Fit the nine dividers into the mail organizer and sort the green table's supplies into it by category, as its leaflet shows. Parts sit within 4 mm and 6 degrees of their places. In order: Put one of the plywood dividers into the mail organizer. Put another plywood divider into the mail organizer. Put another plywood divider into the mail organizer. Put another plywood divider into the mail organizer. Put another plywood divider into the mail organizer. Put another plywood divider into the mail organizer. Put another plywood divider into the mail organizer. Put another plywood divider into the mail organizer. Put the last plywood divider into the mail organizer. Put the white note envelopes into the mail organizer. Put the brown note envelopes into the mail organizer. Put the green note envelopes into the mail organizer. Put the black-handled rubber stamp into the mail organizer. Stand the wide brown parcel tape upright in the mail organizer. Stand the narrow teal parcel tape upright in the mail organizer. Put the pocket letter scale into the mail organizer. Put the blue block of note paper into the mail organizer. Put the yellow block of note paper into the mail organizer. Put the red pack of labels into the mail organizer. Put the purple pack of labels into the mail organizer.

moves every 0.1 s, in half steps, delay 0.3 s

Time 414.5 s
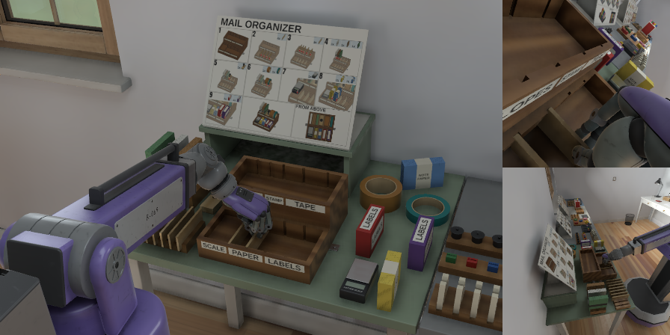C532 R486743563503600501597497477003t515539622i523559622m506555623r492529566l483531558e448687543

R500498498t500501500m500499500r500500499l500500501
Rt500499500i500501500m500501500r500500501l500500501
R500494500r500500499l501500500
R500482500i500501500r500500499l501500500
R498468500t500499500i500502501m500501500r500500499
R480454507t500497500i500503501m500503500
R455448516t500496500m500504500r499500503l500500504
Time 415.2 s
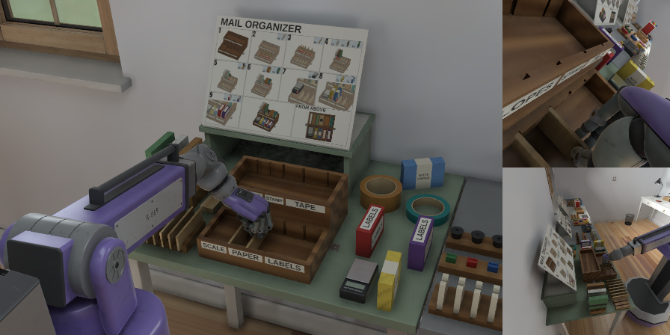C532 R486742563503600500597497477006t515538622i523560622m506557623r492529566l484531558e448686543

R431452526500502500500i500501500l499501509
R416464534500506502500i500499500m500502500r499500503l499501506
R408474537500510502500i500498500r500501503l500500503
R404480537500512502500r500501503l500501502
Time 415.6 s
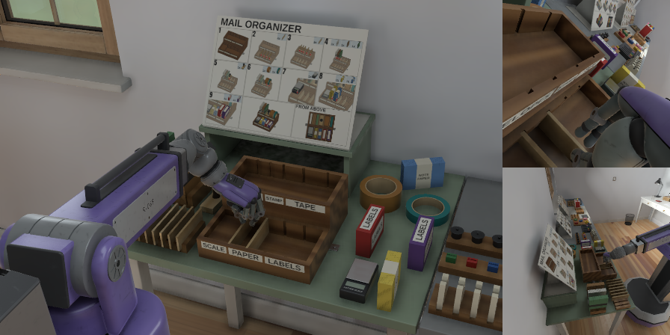C532 R477732567503600501597497476012t515534622i523563623m506560623r492529569l483531561e441678545

R402486537500514504500r500501503l500501502
R402492537500514504500r499501503l500501502
R402498537500514504500r499501503l500501503
R402500537500514504500r500501503
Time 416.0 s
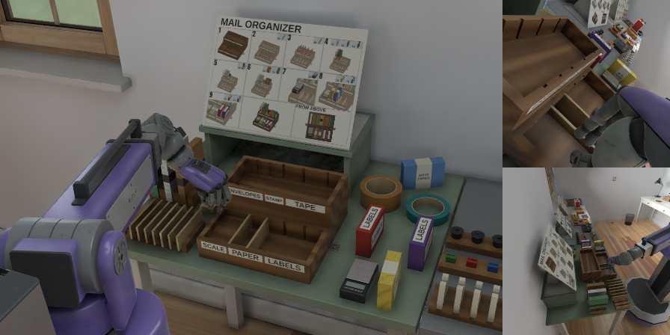C532 R457727574502600500595498468012t515534622i523561623m506561623r492530573l482532565e426674555

R402506537500512504500
R402512537l500500502
R406518535r500500501l500500503
R414524531
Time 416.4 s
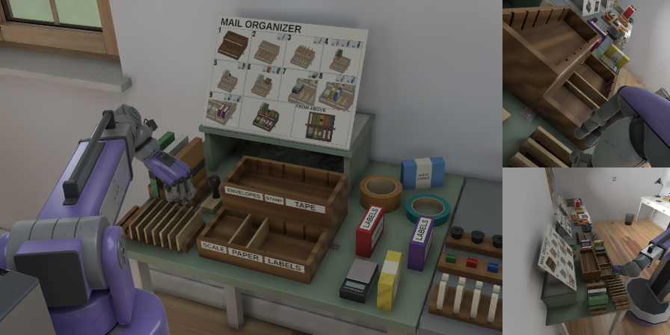C532 R436727582501600500591499459012t515534622i523561623m506561623r491532577l482533568e410674565

R429530526
R449532517
R472530509
R490522503
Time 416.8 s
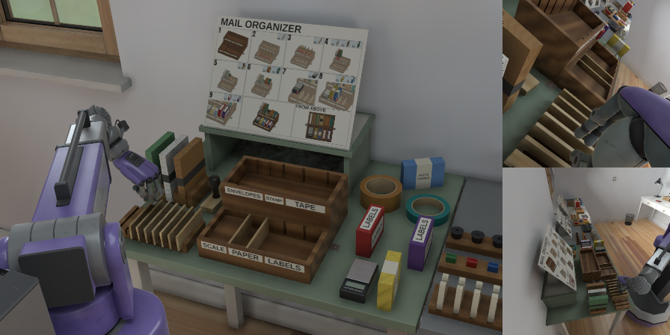C532 R417733589501600500591499459012t515534622i523561623m506561623r491532578l482532570e394679573

R500512500
hold
hold
hold
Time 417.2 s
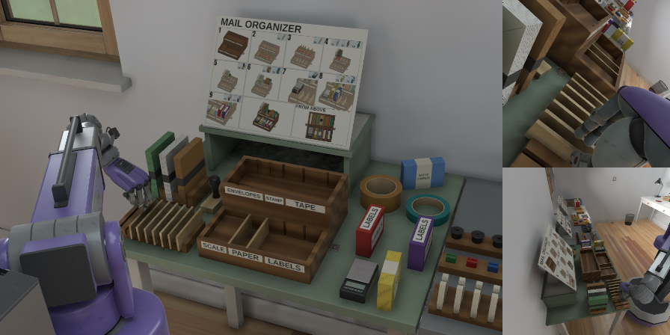C532 R413738591500600500591500459012t515534622i523561623m506561623r491532578l482532570e391683574

R500508500502502500500
R498518500
R498522500
R500518498t500502500i500498500m500498500
R502512498t500506500i500495499m500495500
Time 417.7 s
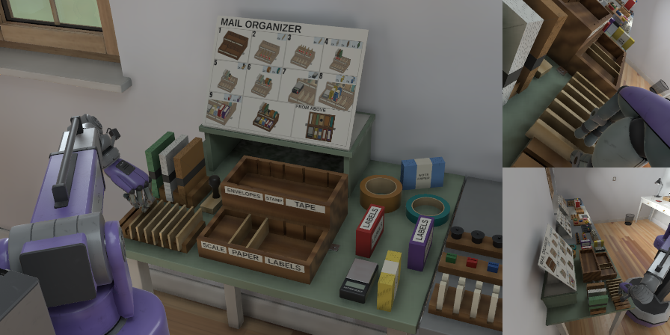C532 R413739591500600501591500458012t515534622i523561623m506561623r491532578l482532570e391685574

R504506496m500495500
Rt500505500i500496499m500495500
R502498498t500500499i500496499m499500500
Rt500502499i500501500m500499500
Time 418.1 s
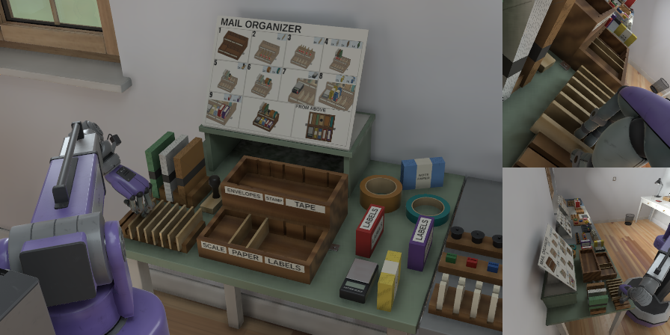C532 R413743591500600501591500458005t515537622i523558622m506558623r491532578l482532570e391687574

Rt501508497i500499500m500497498r500499498l501500499
Rt501513495i499497499m500495497r500499496l501499496
Ri499495498m499494497l502499496
R502496498t501510496r500499496l502499496
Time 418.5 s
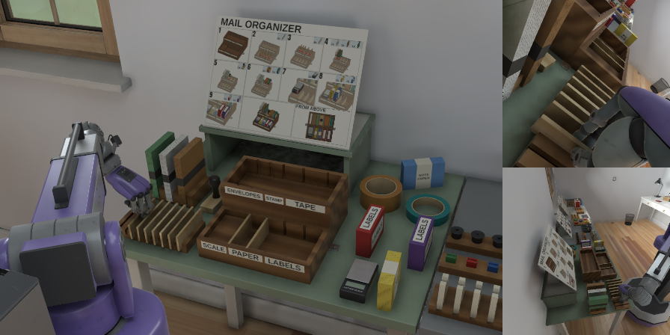C532 R413743591500600501591500458004t515537622i524557622m506556623r491532578l482532570e391687574

R502484498t501509497r500499496l502500496
R500468500t501508497i499496499r500499496l501499496
R500448504504500500500m500495498r500499496l501499496
R502434504508502502500r500499496l500499496
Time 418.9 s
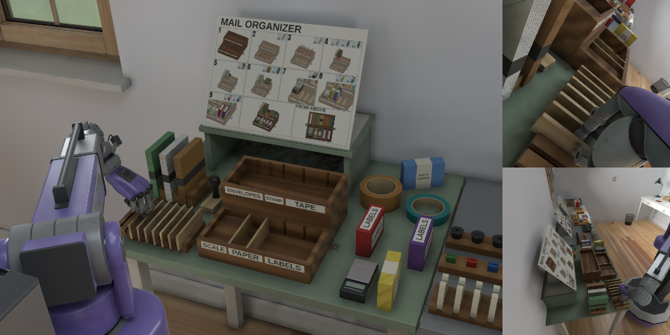C532 R413743591500600501591500458002t515539622i524556621m506556623r492530574l483531565e391686574

R511420491510504503500r500499496
R523414473510506501500t501508497r500499496l500501499
R541436446506510500500r500500496l500501499
R554464427500512500500
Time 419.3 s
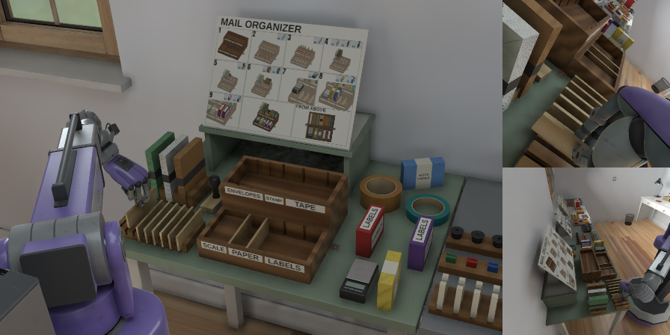C532 R414731592499600504590503457002t515539622i523557621m506556623r492529570l484530560e392675572

R564490419494512498500
R572506424490510493500
R583510436489502487500t500507497r500501498l501500501
R591508451487492483500
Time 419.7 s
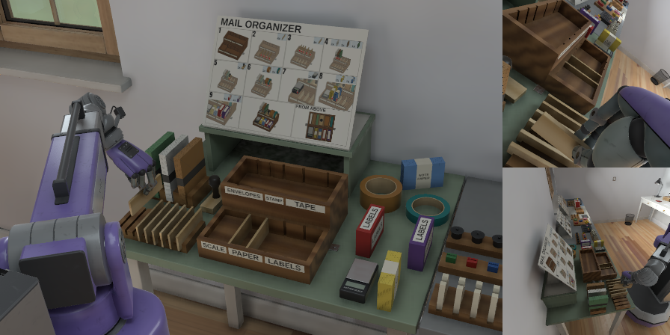C532 R423720580499600508587504451002t515539622i523557621m506556623r492529566l483531558e402667560

R598506461485486481500
R602506467483484481500
R604506473483484481500
R603506479483484479500
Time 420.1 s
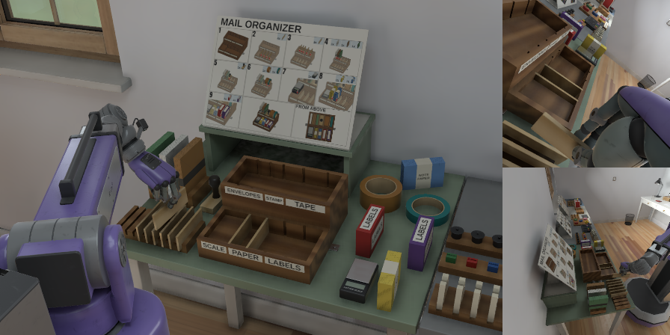C532 R441722567508600499588493452002t515539622i523556621m506556623r492530566l483531558e413671552

R607502486483482479500
R605502492483482481500
R604506494483488485500
R602512495485494487500
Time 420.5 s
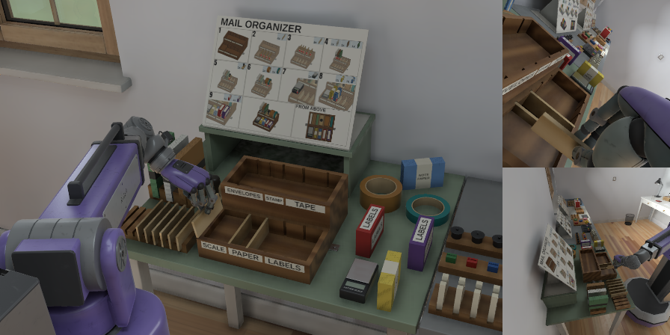C532 R463723562522597489590476465002t515539622i523556621m506556623r492530566l483531558e425677549

R590520497490502491500
R574526498496508496500
R548526499498508500500
R526522499498504500500
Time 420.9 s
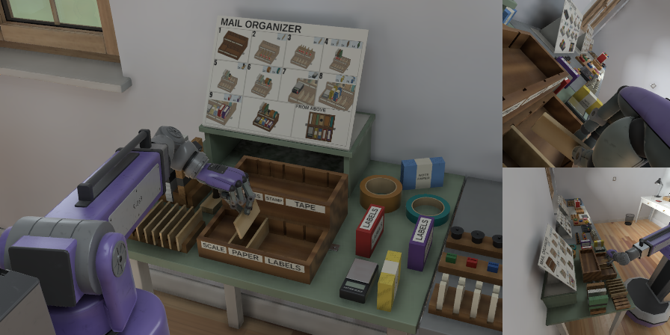C532 R484724561531593480590464475002t515539622i523556621m506556623r492530566l483531558e439682551

R510514499
R504508498
hold
hold
